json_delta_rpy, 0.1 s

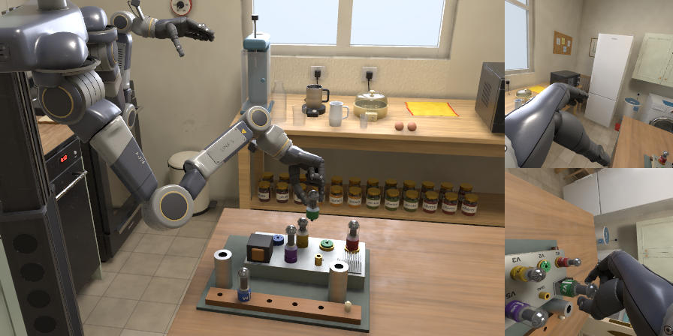R 601 -187 215, 13 -54 -83, 97 25 -1, 14, tips 15 25 124, 16 64 125, 7 45 62, -10 42 56, -22 42 51. L 365 307 512, 58 -60 -55, -81 -44 -38, 96, tips 15 12 123, 21 -106 124, 4 -106 125, -13 -107 122, -28 -104 102. Base. Camera 281 -1220 797, 15 89 -42, 99 -17 -2

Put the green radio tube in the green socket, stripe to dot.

{"right": {"position": {"x": 9.6, "y": 3.2, "z": -6.4}, "rotation": {"roll": 0.0, "pitch": -0.1, "yaw": -4.1}, "grip": 0.00}}
